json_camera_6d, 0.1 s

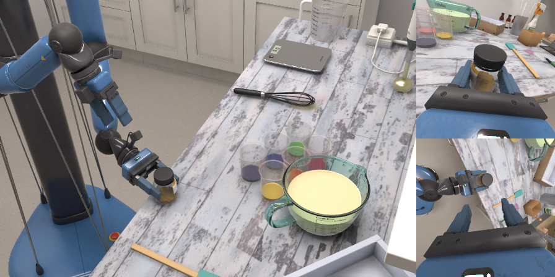R -224 -47 1238, 43 78 45, 70 3 -72, 68. L -113 129 1360, 76 54 -36, -64 51 -57, 59. Camera 1020, -4 -76 -65
{"right": {"position": [-0.224, -0.047, 1.238], "rotation": [0.576, -0.619, 0.534, 0.698, 0.032, -0.715], "gripper": 0.068}, "left": {"position": [-0.113, 0.129, 1.360], "rotation": [0.121, -0.666, -0.736, -0.640, 0.514, -0.571], "gripper": 0.059}}

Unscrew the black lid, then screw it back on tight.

{"right": {"position": [-0.224, -0.047, 1.238], "rotation": [0.576, -0.619, 0.534, 0.698, 0.033, -0.715], "gripper": 0.068}, "left": {"position": [-0.113, 0.129, 1.360], "rotation": [0.122, -0.666, -0.736, -0.640, 0.514, -0.571], "gripper": 0.094}}
